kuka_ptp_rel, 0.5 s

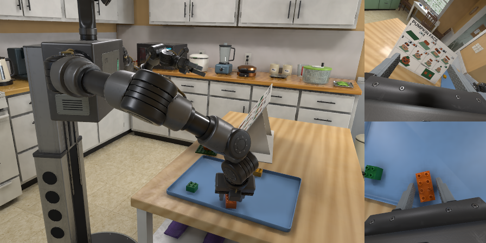R joints 92 42 -127 75 -32 36 -133, 592 -299 25, 1 56 -83, 100 -1 0, 49. L joints 6 62 32 143 -67 -21 -48, 484 394 319, 92 -27 -28, -15 -90 40, 110. Torso joints 769. Camera 478 -1080 537, -6 95 -32, 100 7 2

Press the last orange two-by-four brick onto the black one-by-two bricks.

R: GRIP(0.3)
